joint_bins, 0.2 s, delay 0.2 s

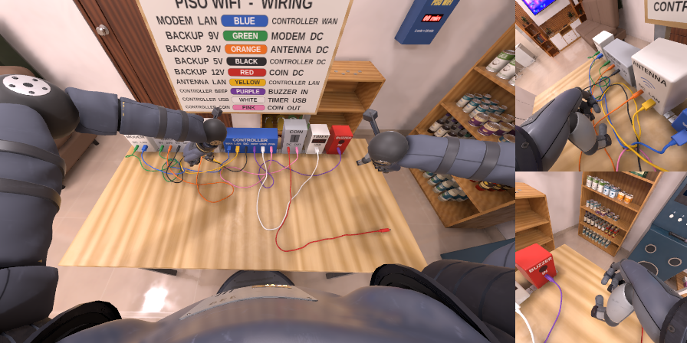R joints 107 77 -126 128 -137 90 -32, 449 -421 157, 34 4 -94, 10 -99 0, 12, tips 17 28 106, 18 66 108, 7 43 74, -10 40 66, -22 39 60. L joints 100 17 -127 91 -106 83 -22, 575 160 97, 16 -7 -98, -22 -98 3, 13, tips 17 -28 106, 17 -67 107, 6 -44 74, -10 -40 66, -21 -39 59. Torso joints 716. Base. Head -6 54. Camera 122 -8 617, 58 -6 -81, -11 -99 0

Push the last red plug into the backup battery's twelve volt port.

128 128 128 128 128 128 128 33 128 128 128 128 128 128 128 128 128 128 128 128 128 128 128 128 128 128 128 128 128 128 35 128 128 128 128 128 128 128 128 128 128 128 128 128 128 128 128 128 128 128 128 128
